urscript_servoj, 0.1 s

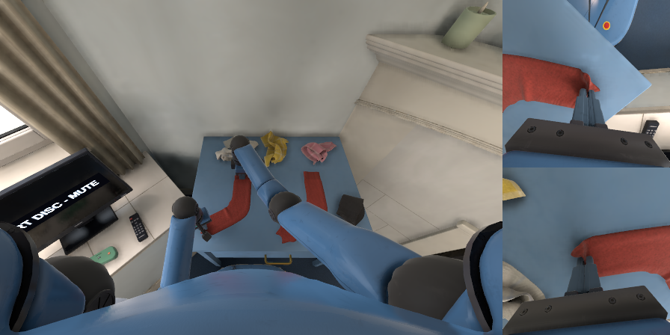R joints -27 38 51 1 -91 -63, 574 44 197, -4 0 -100, -100 0 4, 4. L joints -2 -18 123 2 -104 31, 326 201 198, 3 -3 -100, -48 88 -4, 3. Torso joints 670. Base. Head 0 56. Camera 101 0 979, 56 0 -83, 0 -100 0
servoj([-0.4773, 0.6555, 0.8920, 0.0181, -1.5884, -1.0976]) # right
rq_move(245) # right
servoj([-0.0306, -0.3126, 2.1505, 0.0331, -1.8103, 0.5388]) # left
rq_move(247) # left
set_torso([0.670])
set_base([0.000, 0.000, 0.0000])
set_head([-0.0001, 0.9811])

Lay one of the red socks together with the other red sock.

servoj([-0.4798, 0.6143, 1.0440, 0.0063, -1.6743, -1.0944]) # right
rq_move(241) # right
servoj([-0.0532, -0.2985, 2.2176, 0.0143, -1.8821, 0.5671]) # left
rq_move(255) # left
set_base([0.000, 0.000, 0.0004])
